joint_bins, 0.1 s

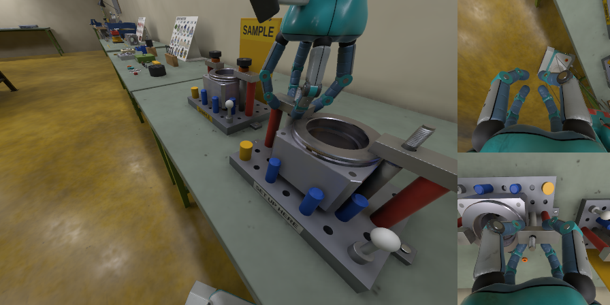R joints 89 25 -75 97 89 -87 82, 394 0 941, 0 0 -100, 99 12 0, 40, tips 0 -27 122, 26 0 123, 0 27 123, -26 0 123. L joints 67 111 -46 120 -64 97 4, 314 444 1109, 0 0 -100, 88 -47 0, 24, tips 0 19 123, 19 0 123, 0 -19 123, -19 0 124. Torso joints 434. Base. Camera 157 26 1034, 71 23 -66, 31 -95 0

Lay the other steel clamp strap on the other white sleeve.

131 129 131 128 131 125 128 107 128 126 128 131 128 128 128 131 128 125 128 128 128 128 128 128 128 128 128 50 128 128 128 128 128 128 128 128 128 128 128 128 128 128 128 128
